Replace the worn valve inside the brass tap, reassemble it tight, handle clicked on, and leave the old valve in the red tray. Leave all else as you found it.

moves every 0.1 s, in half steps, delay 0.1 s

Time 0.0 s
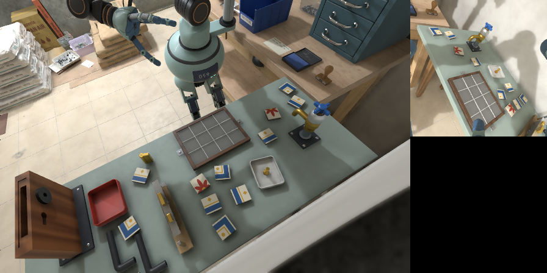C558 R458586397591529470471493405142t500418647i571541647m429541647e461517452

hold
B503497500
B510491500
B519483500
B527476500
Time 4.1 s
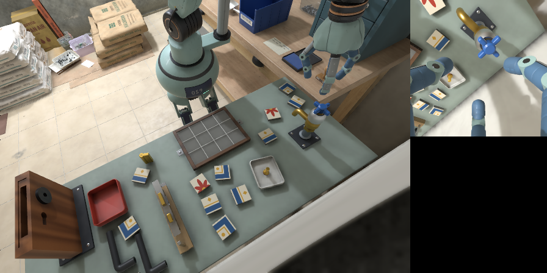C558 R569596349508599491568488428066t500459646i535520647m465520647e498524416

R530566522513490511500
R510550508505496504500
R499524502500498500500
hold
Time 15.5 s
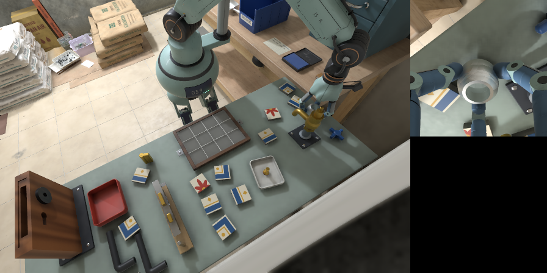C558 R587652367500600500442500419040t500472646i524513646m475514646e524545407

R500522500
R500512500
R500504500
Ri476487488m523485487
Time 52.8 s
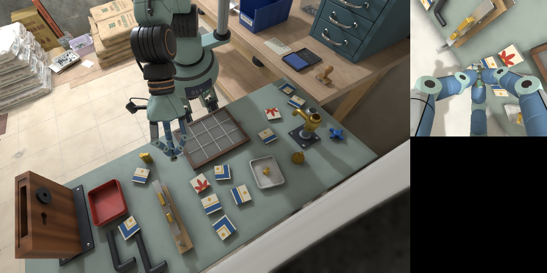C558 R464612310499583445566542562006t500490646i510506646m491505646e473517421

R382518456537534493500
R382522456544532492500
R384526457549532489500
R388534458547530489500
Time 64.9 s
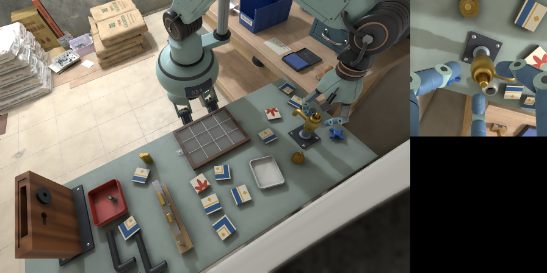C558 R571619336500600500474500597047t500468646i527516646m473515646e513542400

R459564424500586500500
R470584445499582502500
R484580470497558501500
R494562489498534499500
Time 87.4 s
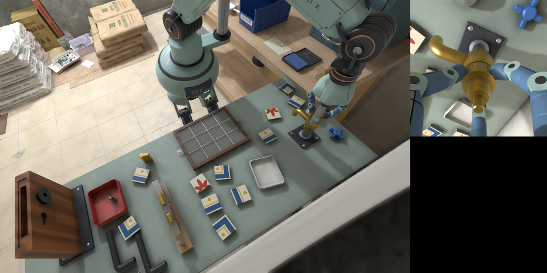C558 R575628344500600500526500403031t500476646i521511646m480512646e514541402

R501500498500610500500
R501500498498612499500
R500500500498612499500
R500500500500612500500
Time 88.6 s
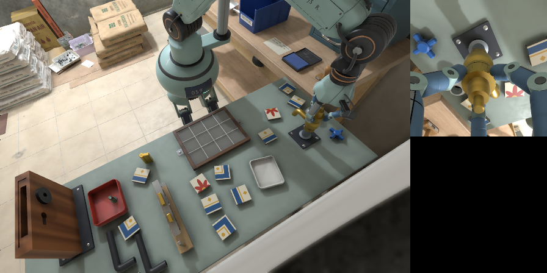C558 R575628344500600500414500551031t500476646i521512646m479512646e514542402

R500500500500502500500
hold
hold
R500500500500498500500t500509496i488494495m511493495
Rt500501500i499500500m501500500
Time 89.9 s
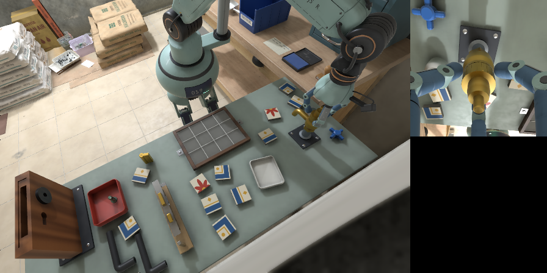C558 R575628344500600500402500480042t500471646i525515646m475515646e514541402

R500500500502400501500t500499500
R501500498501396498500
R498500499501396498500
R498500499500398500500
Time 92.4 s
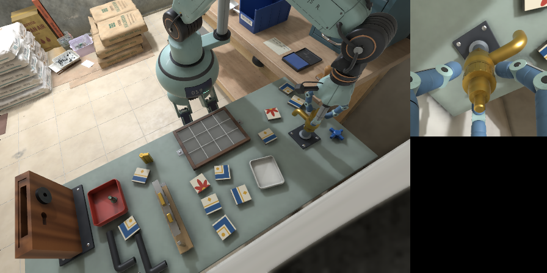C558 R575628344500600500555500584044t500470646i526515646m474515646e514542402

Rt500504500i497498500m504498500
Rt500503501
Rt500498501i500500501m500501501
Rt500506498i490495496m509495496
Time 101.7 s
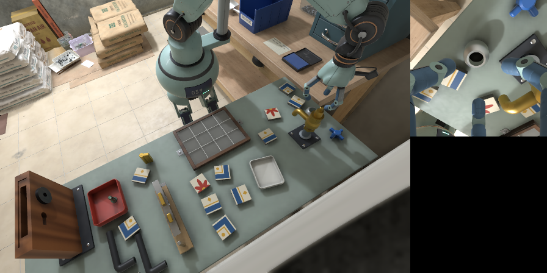C558 R587637366500600500433500426060t500462647i533519646m467519646e519539410

R499532502501484498500
R500512500500496500500
hold
hold
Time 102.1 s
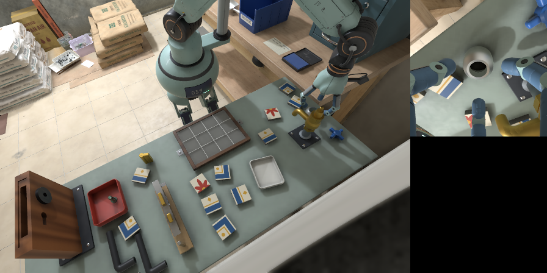C558 R587643367500600500442500419060t500462647i533519646m467519646e521542409

R500516500
R497534501
R499544502
R500542500
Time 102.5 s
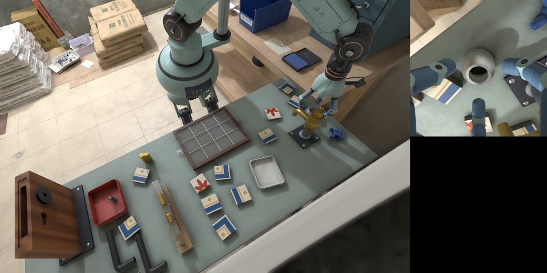C558 R587648367500600500442500419060t500462647i533519646m467519646e522543408

R500536500
R498526499
R500514500
hold
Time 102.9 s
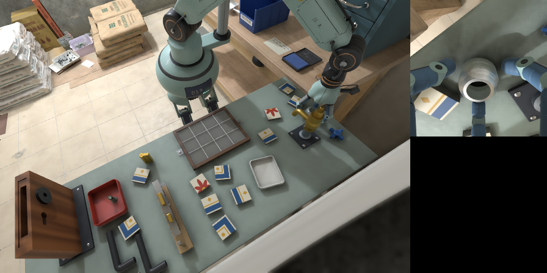C558 R587655367500600500441500419060t500462647i533519646m467519646e524546407

hold
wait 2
Rt500505500i496498500m504498500
hold
Rt500505500i496498500m504498500
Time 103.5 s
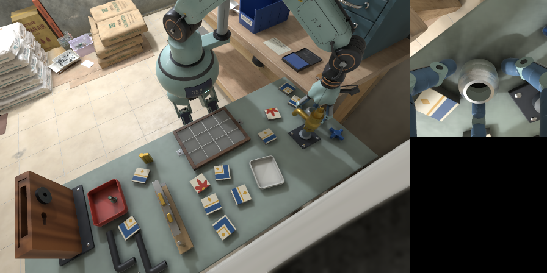C558 R587655367500600500442500419056t500465647i532518646m469518646e525546407

Rt500505500i496498500m504498500
Rt500505500i496498500m504498500
Rt500505500i496498500m504498500
Rt500505500i496498500m504497500
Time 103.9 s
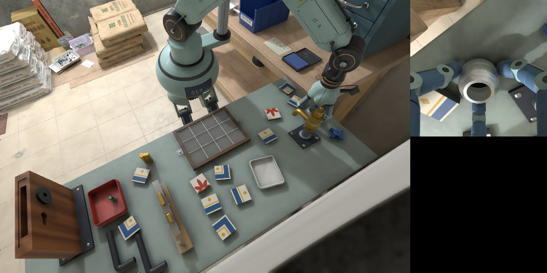C558 R587655367500600500442500419045t500471647i527516646m473516646e525546407

Rt500499500i499500500m499500500
Rt500507497i491495497m509494497
Rt500515494i482489492m518489492
R500498500t500521491i476486487m525485487
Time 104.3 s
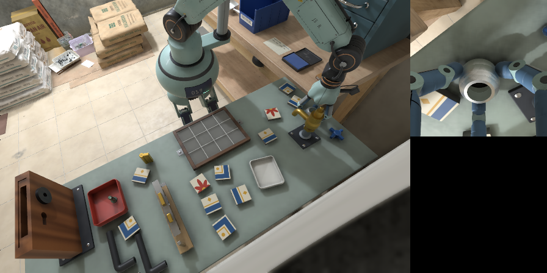C558 R587655367500600500442500419042t500472646i525515646m474515646e525546407

R500480500i477487488
R498454499t500519492m524486488
R499422497500504500500
R497394492500508500500
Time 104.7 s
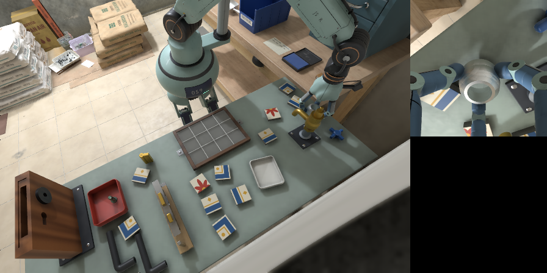C558 R587648367500600500441500419040t500473646i525514646m475515646e523544408

R491380484500512500500
R485380473502516501500
R478386453502516501500
R471402437500516500500
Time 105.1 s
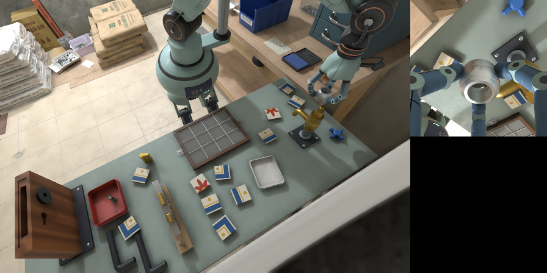C558 R584622362500600500434500425040t500473646i525514646m475515646e516537411

R463432425499514502500
R461464424499510502500
R470498441500506500500
R483520466500504500500
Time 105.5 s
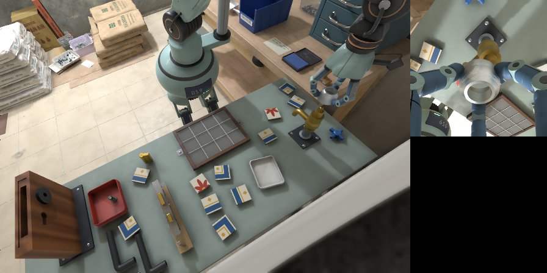C558 R576610347500600500427500431040t500473646i525514646m475515646e513537406

R494520487
hold
hold
hold
hold
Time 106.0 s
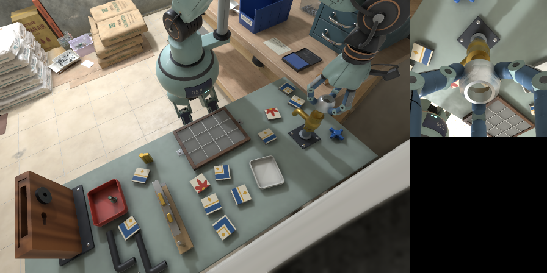C558 R575613344500600500426500432040t500473646i525514646m475515646e513539404

R499522502
R501544503
R502550501
R500542500
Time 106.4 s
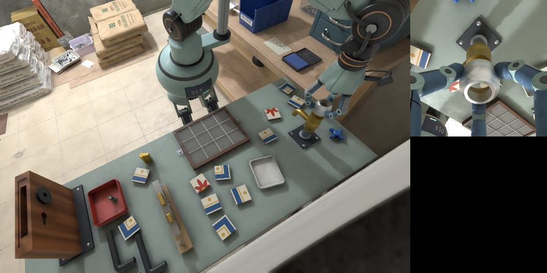C558 R575620344500600500426500432040t500473646i525514646m475515646e513540403

R500534500
R499526502
R500522500
R500520500
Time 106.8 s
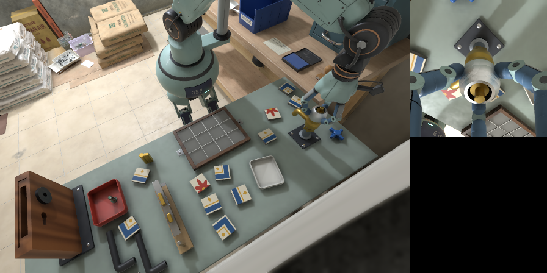C558 R575626344500600500426500432040t500473646i525514646m475515646e514541402

R500512500
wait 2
R500500500t500509496i488494495m513493495
R500498500t500499500i499500500m501500500
Rt500498500i502501500m498501500
R500494500t500496500i503502500m496502500
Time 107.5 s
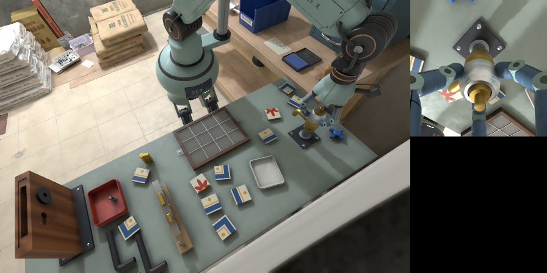C558 R575628344500600500426500432042t500472646i526514646m475515646e514541402

R500474500t500489500i509505500m491505500
R500450500t500488500i510506500m490505500
R500436500t500492500i507504500m494503500
R504434500500494500500
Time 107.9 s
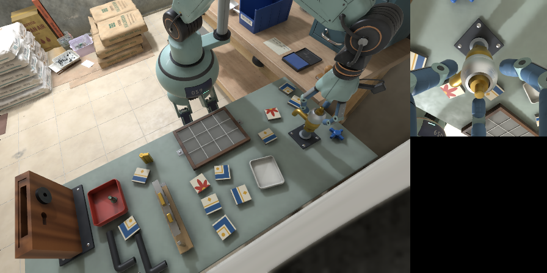C558 R575620344500600500426500432063t500461646i534520646m465520646e513539403

R525450501500478500500
R548472504500460500500
R571500504502436501500
R580522505502418501500
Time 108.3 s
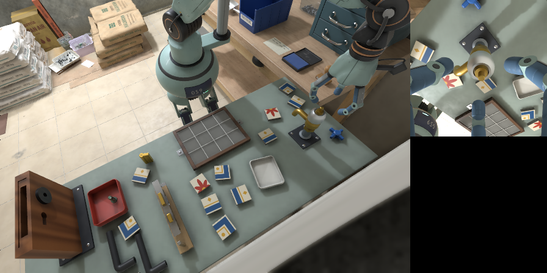C558 R580611345500600500438500421066t500460646i536520646m465520646e516542403

R575542506500410500500
R562556505500408500500
R548566504501408498500
R538574502501410498500
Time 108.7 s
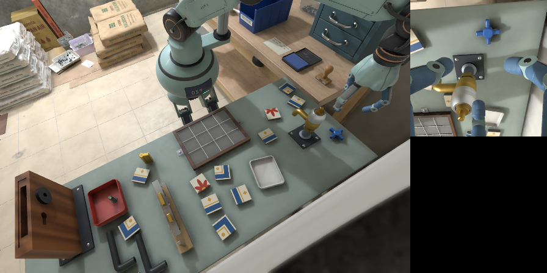C558 R596619346499600500499500400066t500460646i536520646m465520646e528556400

R529586503501410498500
R521590502500414500500
R510576502500436500500
R502558501501462498500
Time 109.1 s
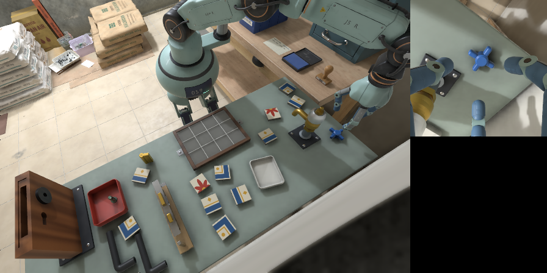C558 R602637346500600500561501420066t500460646i536520646m465520646e534566398

R498532499501484498500
hold
R500500500498500499500
hold
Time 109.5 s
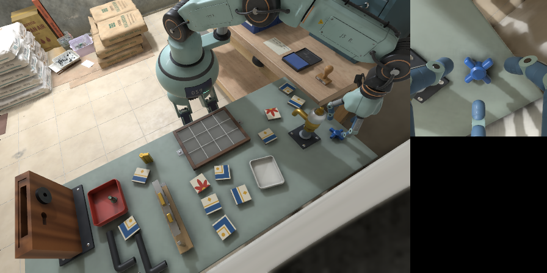C558 R603645346500600501574500432066t500460646i536520646m465520646e534568398

R500500500500500500500
R500500500
hold
R500502500
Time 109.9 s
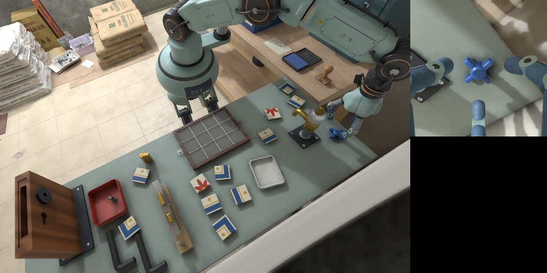C558 R603645346500600500574500432066t500460646i536520646m465520646e534567398

R500516500500498500500
R500530500500496500500
R500538500500496500500
R499540502
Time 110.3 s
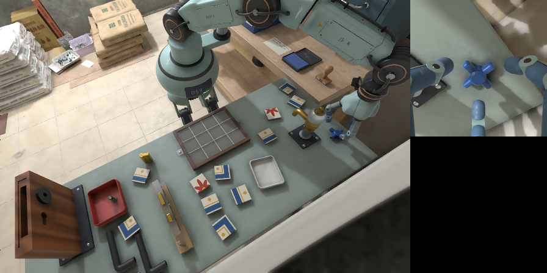C558 R603649346500600500575500434066t500460646i536520646m465520646e535568398

R499532502
R500522500
R500512500
R500504500
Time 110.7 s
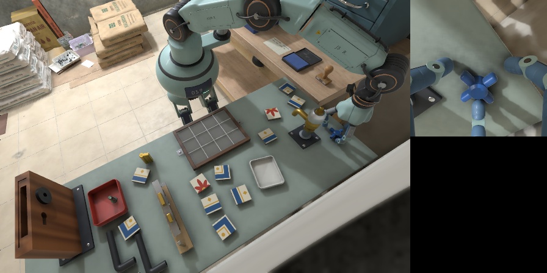C558 R603656347500600500575500434066t500460646i536520646m465520646e535571397

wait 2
Rt500505500i495498500m505497500
Rt500511500i490495500m510494500
Rt500511500i490494500m510494500
Rt500511500i490494500m510494500
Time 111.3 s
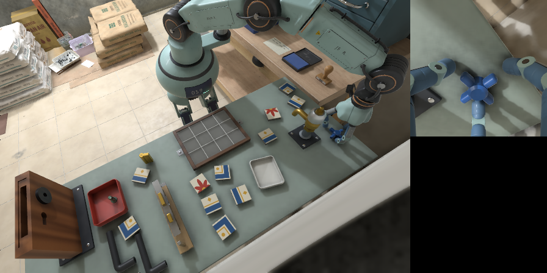C558 R603656347500600500575500434057t500464646i532519646m468518646e535571397

Rt500511500i490494500m510494500
Rt500506500i490494500m507496500
Rt500505498i494496498m508495497
Rt500517492i479488488m523486487
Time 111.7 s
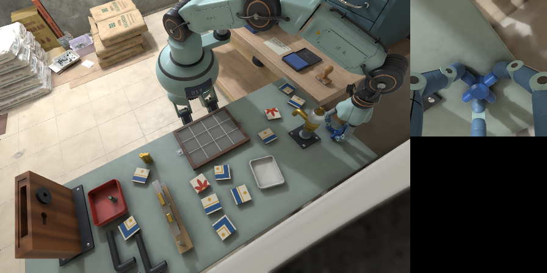C558 R603655347500600500575500434039t500473647i524514648m475514648e535571397

Rt500528484i467481476m535479475
Rt500531482i463480473m537478472
R500496500t500530483i464481475
R500478500t500529484
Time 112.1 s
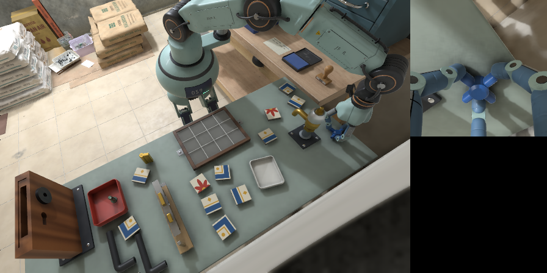C558 R603656347500600500575500434036t500475646i523512646m477514647e535571397

R500454500i464482475
R498420499
R492394499
R480380501
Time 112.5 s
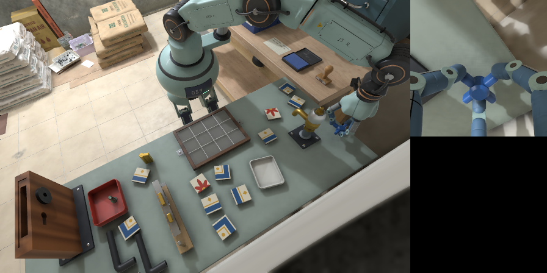C558 R603646346500600500575500434036t500475646i523512646m477514647e534567398

R468376500
R446384500
R426400501
R411430502
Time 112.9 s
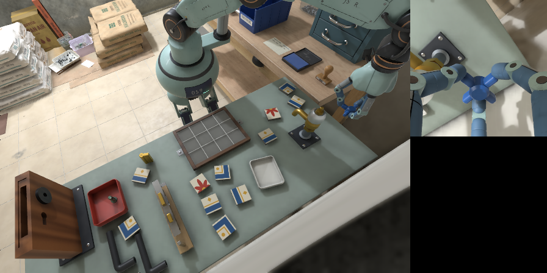C558 R595620347501600500575499434036t500475646i523512646m477514647e527554401

R409462503
R430498503
R461520502i464483475m536477472
R486520499
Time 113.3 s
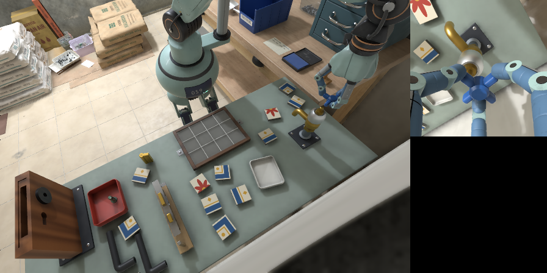C558 R577612347501600500575499434036t500475646i523512646m477514647e512537405

hold
R500500500
hold
hold
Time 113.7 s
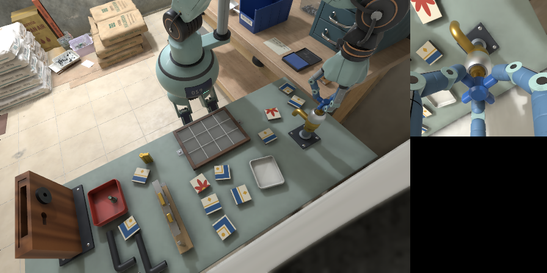C558 R576613347500600500575500434036t500475645i521513645m475513647e512537405

R500506500497506501500
R499514502496512500500
R501514503
R500512500500504500500
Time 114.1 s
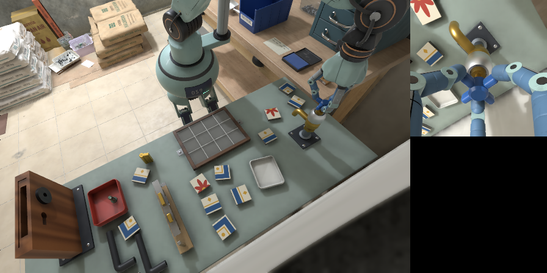C558 R576615347500600498572499430036t500475645i521514645m475513647e512537406

R501508498500502500500
Rt500527485i466481477m539479472
hold
hold
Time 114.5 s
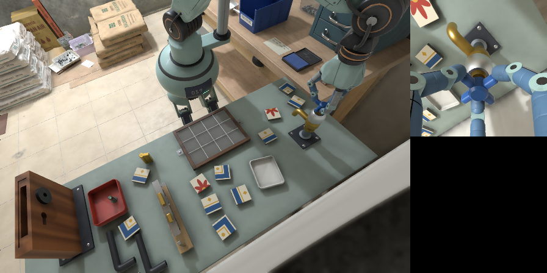C558 R576617347500600498571499429036t500475645i521514645m475513647e512537406

R500514500
R500526500
R500532500
R500534500
